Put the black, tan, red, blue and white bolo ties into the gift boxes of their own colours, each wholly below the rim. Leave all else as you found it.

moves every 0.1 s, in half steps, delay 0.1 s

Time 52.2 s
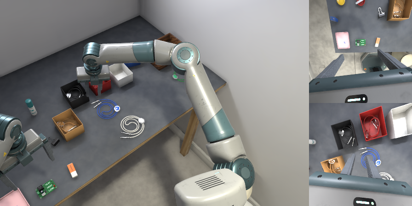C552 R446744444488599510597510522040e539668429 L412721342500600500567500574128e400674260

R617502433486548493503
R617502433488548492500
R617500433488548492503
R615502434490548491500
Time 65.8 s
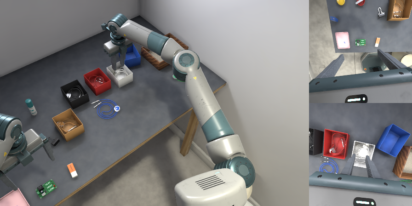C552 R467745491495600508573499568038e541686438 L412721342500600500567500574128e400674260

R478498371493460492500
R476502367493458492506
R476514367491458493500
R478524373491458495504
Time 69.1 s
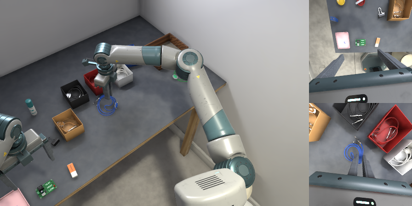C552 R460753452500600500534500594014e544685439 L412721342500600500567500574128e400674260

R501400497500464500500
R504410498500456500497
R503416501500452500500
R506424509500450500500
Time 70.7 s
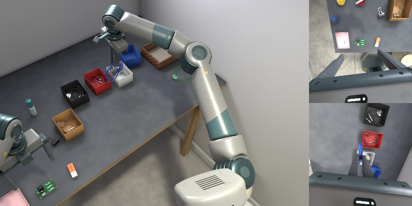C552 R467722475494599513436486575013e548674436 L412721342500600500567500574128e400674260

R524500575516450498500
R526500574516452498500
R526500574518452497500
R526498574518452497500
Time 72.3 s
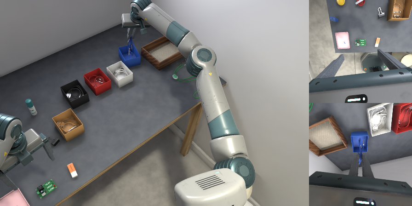C552 R483723526481590539404491472010e555683441 L412721342500600500567500574128e400674260

R514498540514476492500
hold
hold
hold
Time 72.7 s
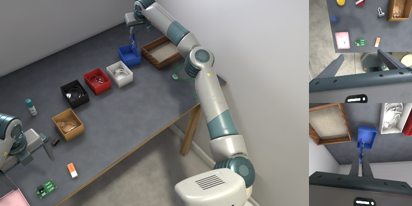C552 R485723532479588542409498460010e554684441 L412721342500600500567500574128e400674260

R503496497
hold
hold
hold
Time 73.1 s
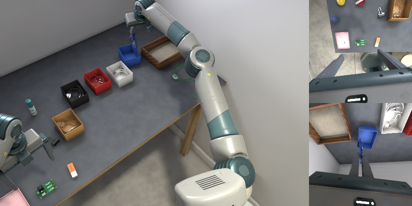C552 R485723532479588543409498460010e554684441 L412721342500600500567500574128e400674260

R500496496
hold
hold
hold
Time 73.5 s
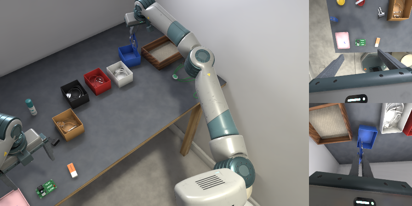C552 R485723532479588543409498460010e554684441 L412721342500600500567500574128e400674260

hold
hold
hold
hold
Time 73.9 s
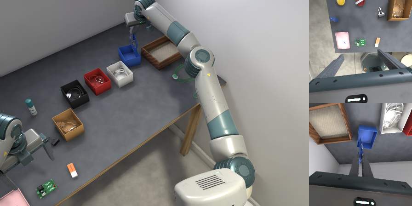C552 R485723532479588543408498460010e554684441 L412721342500600500567500574128e400674260

hold
hold
hold
hold
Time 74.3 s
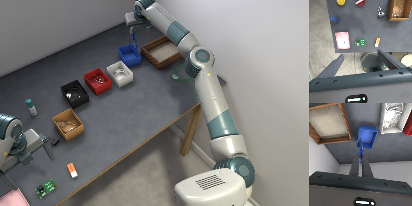C552 R485723532479588543409498460010e554684441 L412721342500600500567500574128e400674260

hold
hold
R502528495497498499500
R502558495495498498500
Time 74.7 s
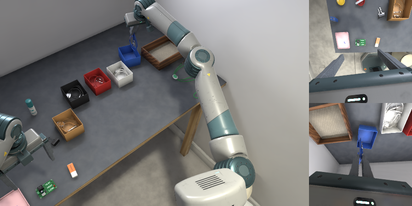C552 R485723532479588543409498460010e554684441 L412721342500600500567500574128e400674260

R503588497492500497500
R503600497491500495500
R495600493492500497500
R484592492493500499500
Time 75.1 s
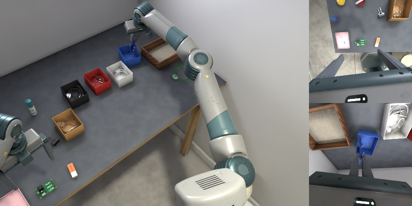C552 R485737532481590539409498459010e554690443 L412721342500600500567500574128e400674260

R467578488
R455566484499500503500
R456564483
R467568488501498502500
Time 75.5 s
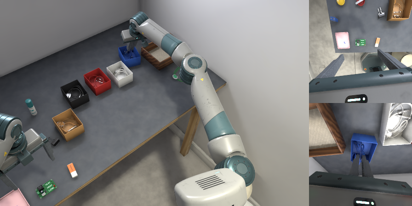C552 R480750531481591537409497460010e551697443 L412721342500600500567500574128e400674260

R484570492498498501500
R497568497497500499516
R504546498
hold
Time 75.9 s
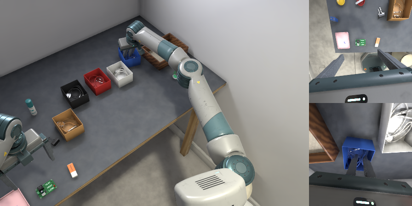C552 R476762530481591536409497459026e548703444 L412721342500600500567500574128e400674260

hold
hold
hold
hold
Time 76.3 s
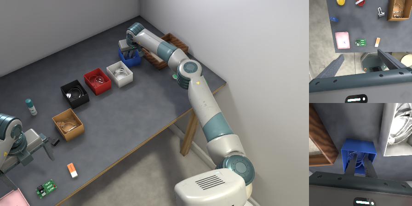C552 R477764530481592536409497459026e548704444 L412721342500600500567500574128e400674260

R501472497503500501500
R500442496503500503500
R502408495506500504500e502450495
R502388495506500504500e498444490
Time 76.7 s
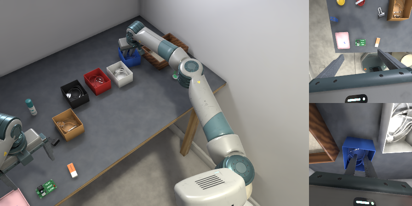C552 R477759531480591537409497459026e549703444 L412721342500600500567500574128e400674260

R502378495508500503500
R502376495508500503540
R501392497506500504540
R503414497505500502540
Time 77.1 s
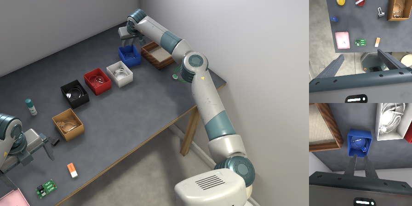C552 R477740530478589540409496459043e551693443 L412721342500600500567500574128e400674260

R501444497503500501540
R503470497503500501533
hold
hold
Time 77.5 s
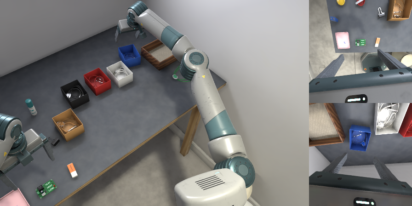C552 R477731530478588542409496459100e550688441 L412721342500600500567500574128e400674260

R503498497500500500500
hold
hold
hold
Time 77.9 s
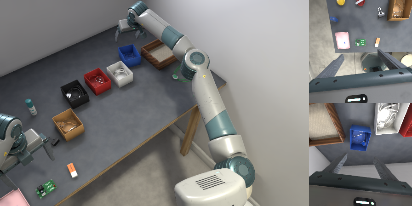C552 R477731530478588542409496459100e550688441 L412721342500600500567500574128e400674260

hold
R528488499499500498504
R556478501496500495511
R590466502494500491500
R607458502492500490507
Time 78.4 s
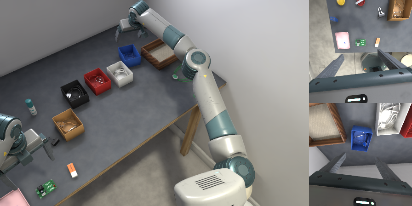C552 R480730531479589541409497459111e553687442 L412721342500600500567500574128e400674260

R620456503492502490500
R623454504492502490506
R624456503491502489500
R621456505491502489504
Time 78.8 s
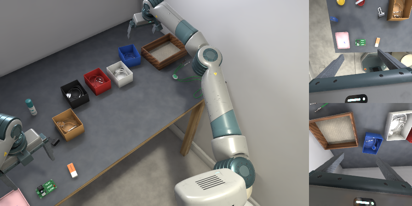C552 R498724531483591537409500460124e563683443 L412721342500600500567500574128e400674260

R605462503492502490500
R584468500494502491500
R554478500
R529488497
